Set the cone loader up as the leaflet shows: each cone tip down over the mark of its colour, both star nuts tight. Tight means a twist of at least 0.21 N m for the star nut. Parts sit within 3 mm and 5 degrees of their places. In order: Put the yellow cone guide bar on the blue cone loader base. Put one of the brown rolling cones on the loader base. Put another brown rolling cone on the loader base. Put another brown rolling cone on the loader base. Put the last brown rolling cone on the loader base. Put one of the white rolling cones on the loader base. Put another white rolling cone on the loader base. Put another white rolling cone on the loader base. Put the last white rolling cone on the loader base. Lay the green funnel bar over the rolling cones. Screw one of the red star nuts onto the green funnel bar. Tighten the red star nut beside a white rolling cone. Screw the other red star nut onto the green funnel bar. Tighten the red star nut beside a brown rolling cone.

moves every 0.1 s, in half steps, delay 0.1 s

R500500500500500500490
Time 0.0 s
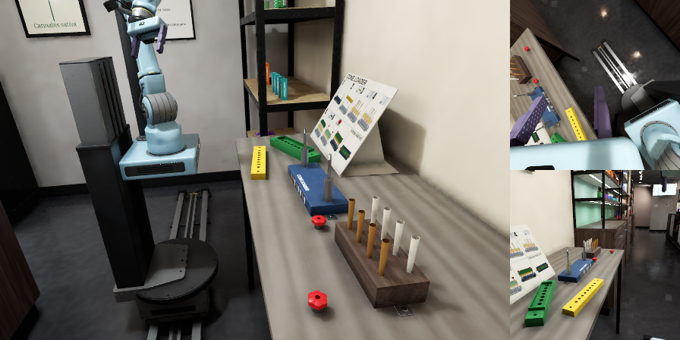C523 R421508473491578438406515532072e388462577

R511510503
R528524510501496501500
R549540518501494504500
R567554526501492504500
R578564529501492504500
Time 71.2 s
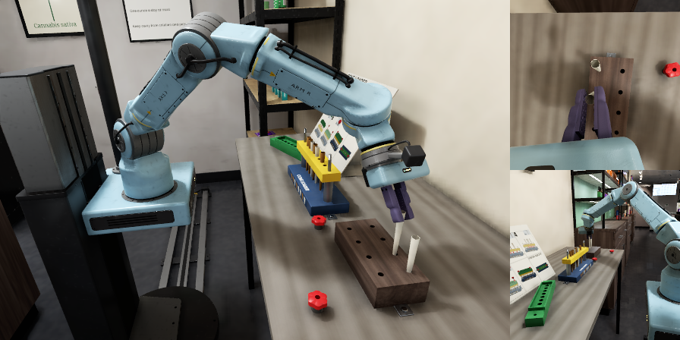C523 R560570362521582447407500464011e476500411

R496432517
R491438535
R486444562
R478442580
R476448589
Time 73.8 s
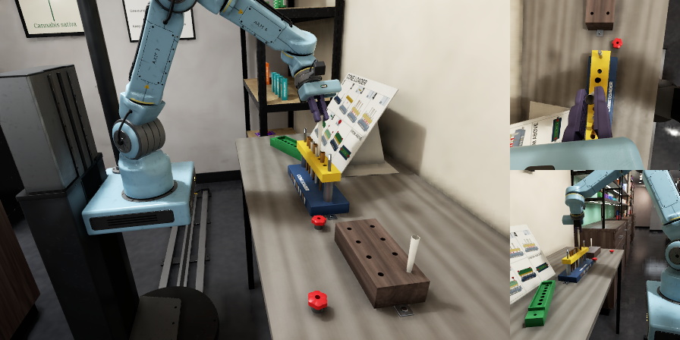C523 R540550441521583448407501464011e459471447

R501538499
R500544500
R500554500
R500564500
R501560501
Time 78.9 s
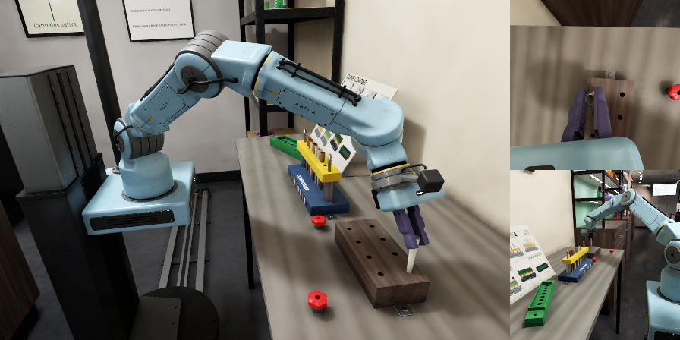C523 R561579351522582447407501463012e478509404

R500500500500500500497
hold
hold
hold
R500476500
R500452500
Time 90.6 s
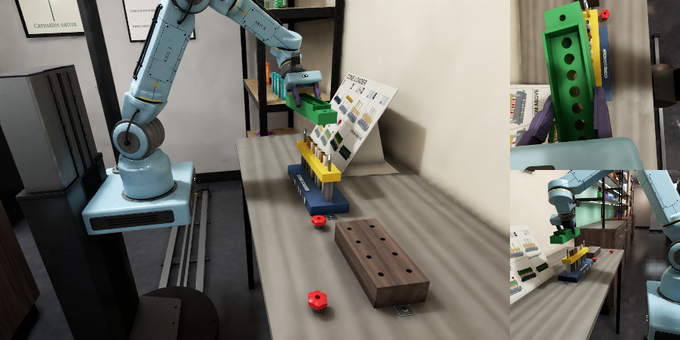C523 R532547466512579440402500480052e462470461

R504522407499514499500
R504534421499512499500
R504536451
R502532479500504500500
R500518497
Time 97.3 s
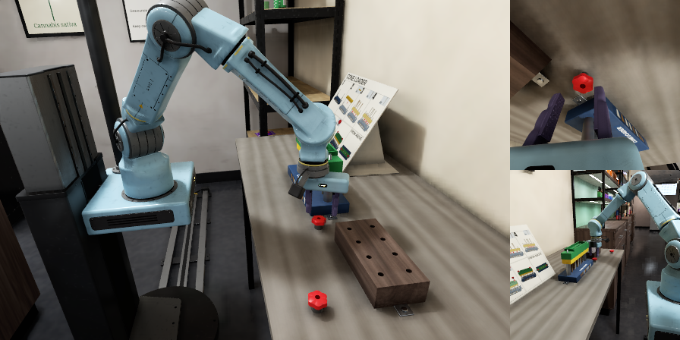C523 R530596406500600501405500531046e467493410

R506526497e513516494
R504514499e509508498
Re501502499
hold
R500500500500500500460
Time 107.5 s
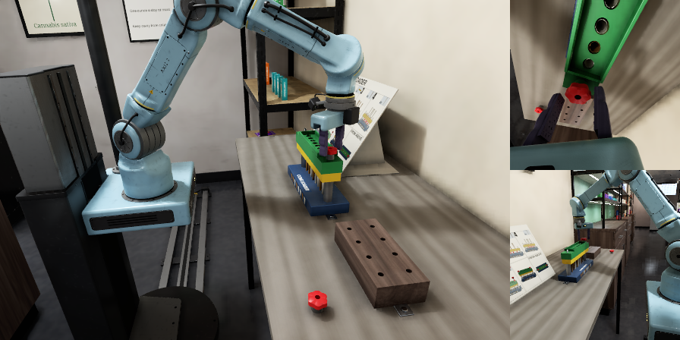C523 R547564427500600500561500579046e472481438

R481500509501390501500
R480500505500388503500
R480500499500392500500
R480500496500392500500e477498469
R481500491500392500500e479502465
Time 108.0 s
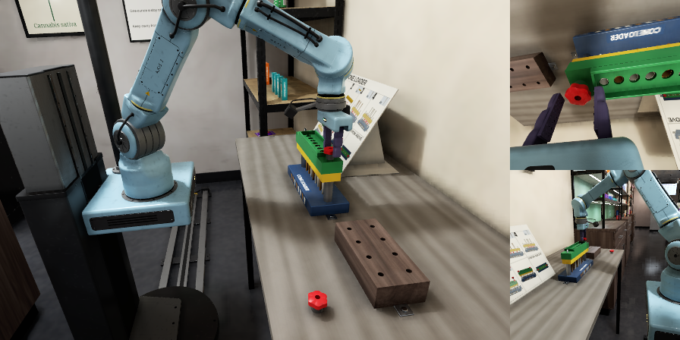C523 R542564428501600500463500593046e466479432

R484500488500394503500e483504467
R487500485500394503500
R491502484501396501500
R494502481501398501500
R495500480500398500500
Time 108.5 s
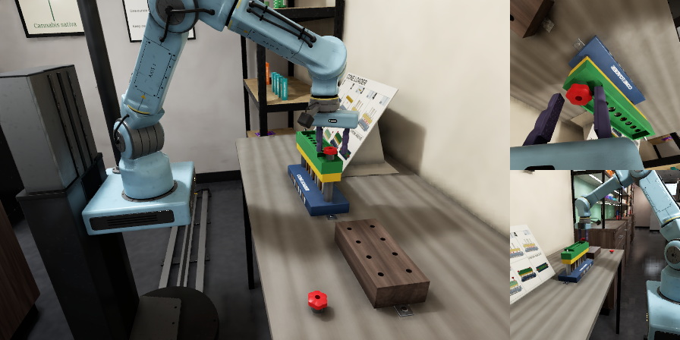C523 R538564424500600500402500521046e463481423

R499500482500398500500
R504500480501400501500e496520463
R508500482501402501500e500524465
R510502488501412501500e504522472
R512500495500430500500e507516480
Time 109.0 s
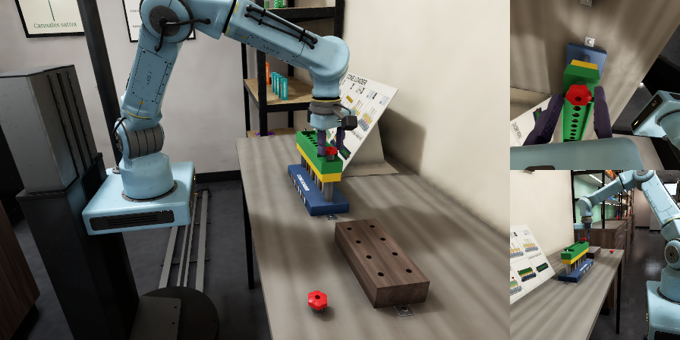C523 R539564419500600500425500434046e462486415

R510500499500454500500
R507500505500476500460
R505502506500490500460
R501500501500496500460
R500500500500500500466
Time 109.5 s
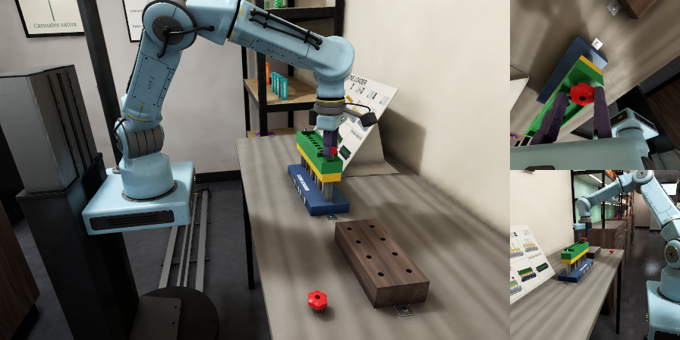C523 R541564420501600500449500414031e463488413

hold
hold
hold
hold
R497500503500530500500
R494500505500560500500
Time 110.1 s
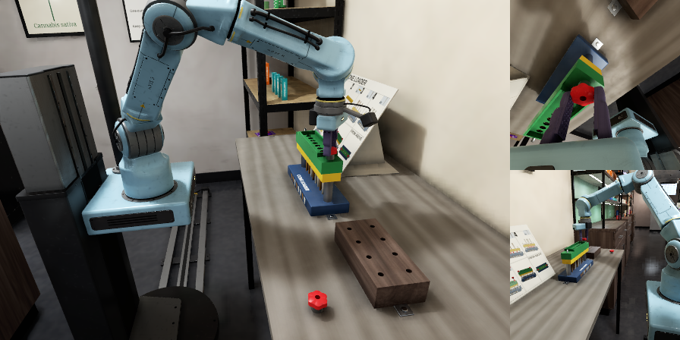C523 R540564420500600500441500419030e463487414

R494500508500580500500
R495500510499592499500
R498500513499602499500
R499500514499602499500e502486526
R502500514499604499500
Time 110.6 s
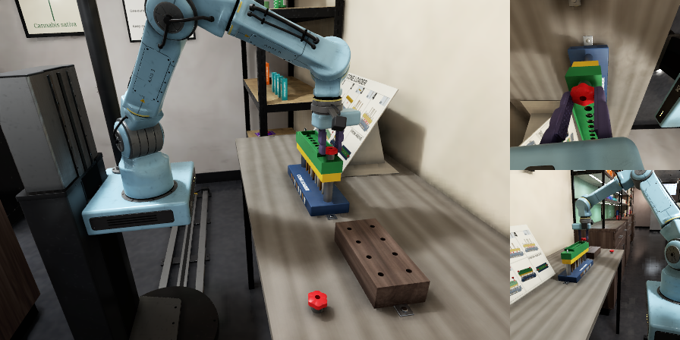C523 R539564423500600500400500492030e463483421

R505498512500604497500
R508498512500604497500
R509498510499606499500
R512498508497606497500
R514498506497606497500
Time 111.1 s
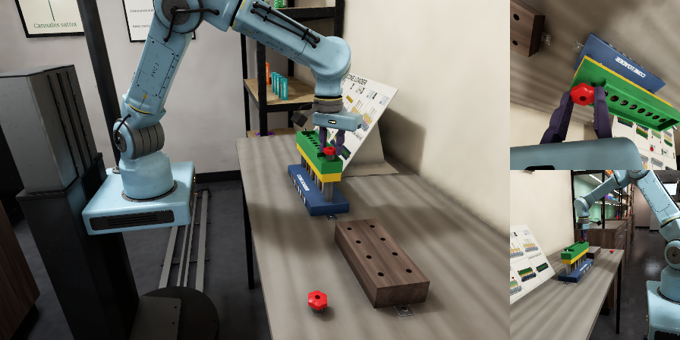C523 R541564426500600501438499579030e466480429

R515498502497608497500
R516498499497610497500e513500523
R516498497499612499500
R516498494499612499500
R513498491497614500500
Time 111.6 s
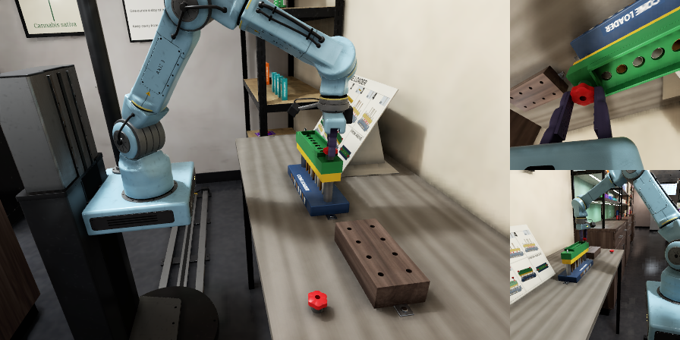C523 R545564426500600501535499594030e470481436

R512496489497614500500
R509496486499614499500
R506496483499614499500
R504496483499614499500e509500519
R499496484499616499500e508498517
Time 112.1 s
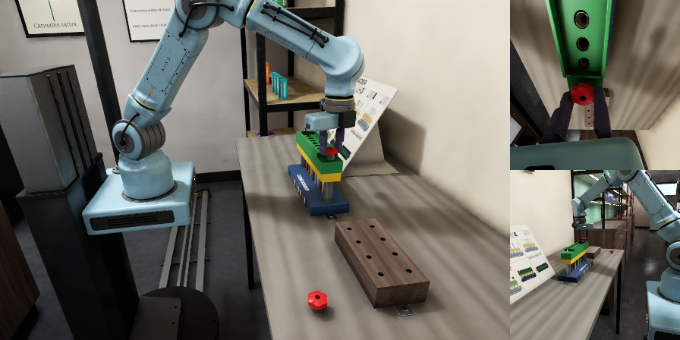C523 R547565423500600501599500513030e474481443

R497496484499614499500e505498520
R492496485499616499500
R489496488499614499500
R486496491499614499500
R486496494499616499500
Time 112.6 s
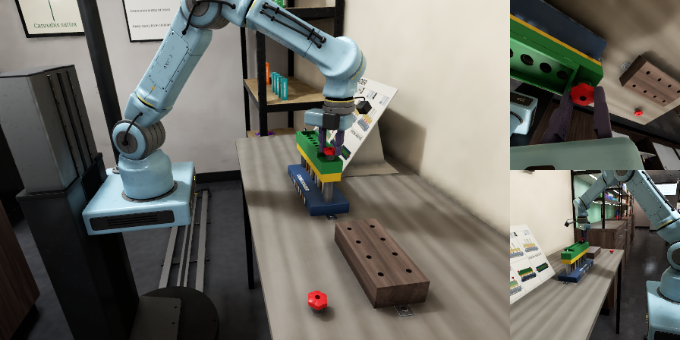C523 R545565419500600501559500419030e476481449

R483496496500616500500
R484496501500614500500
R486496502500600500500e499494525
R488496505500582500500e498496521
R491496505500562500500e498496518
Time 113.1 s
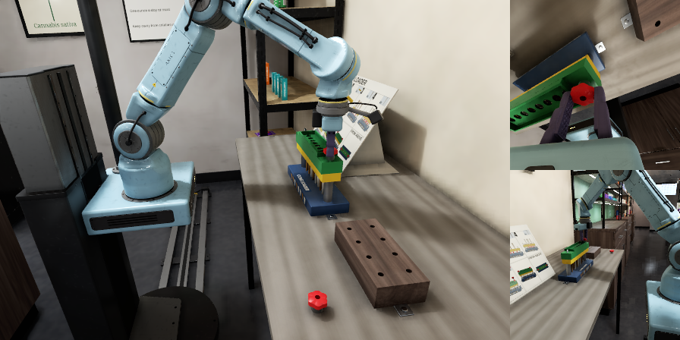C523 R541565419500600500466500406030e476480456

R496496504500540500516
R497496503500520500500
hold
R499496501500502500500
hold
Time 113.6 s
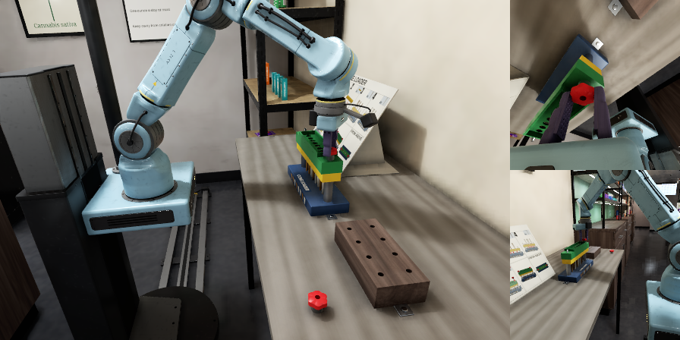C523 R541564420500600500449500414040e476480458

hold
R501500501500496500500
R500500497500484500500
R502500490500470500500
R506500486500444500500
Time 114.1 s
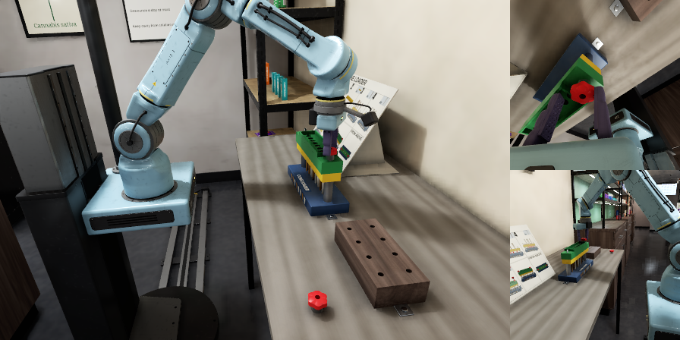C523 R541564419500600500459500409046e476480457

R512500489500418500500
R516502494500402500500
R518502499499394501500
R520500504499392501500e500508467
R521500508501388501500
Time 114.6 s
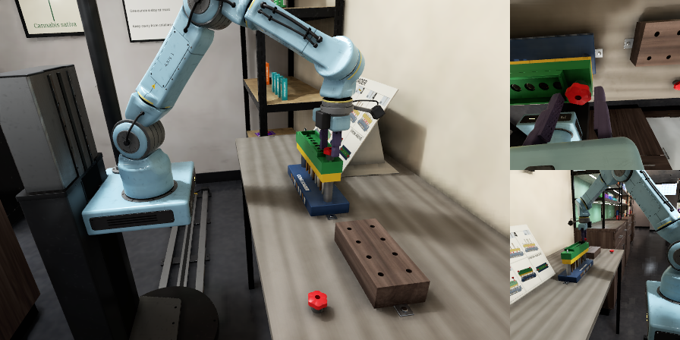C523 R545564418500600500546499411046e476481449

R517500509501388501500
R515500516500388500500
R510500520499388501500
R506502519499388501500
R502502520501390501500
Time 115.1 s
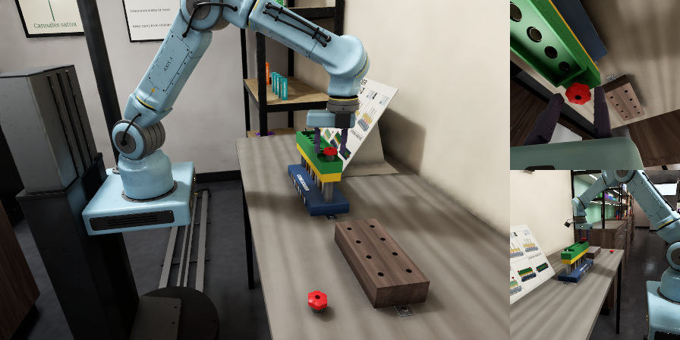C523 R549564422500600500600500496046e476482444

R498500521501388501500e488496475
R493500520499388501500e486494475
R489500518499390501500
R485500516500388500500
R484500512501390501500
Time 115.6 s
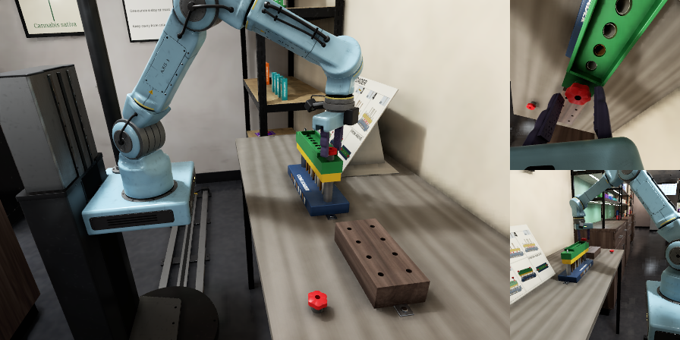C523 R546564427501600500553500585046e472481438

R481500506501390501500
R480500505500388500500
R479500500500390500500e477498472
R480500496499392501500e479500468
R481502491499394501500
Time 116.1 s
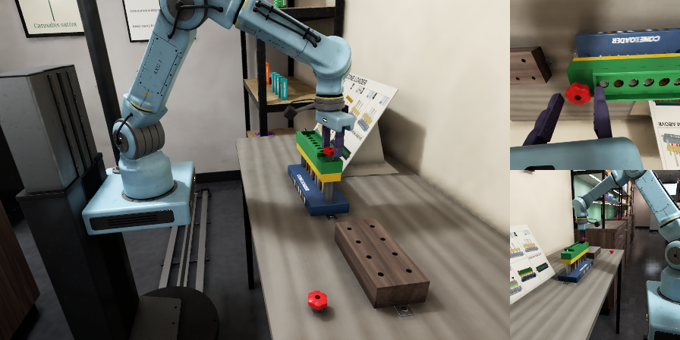C523 R541564428500600500455500589046e466480431

R484500488501392501500
R487500485501394501500
R490500483501396501500
R492500483500400500500
R497502481500398500500e492516464
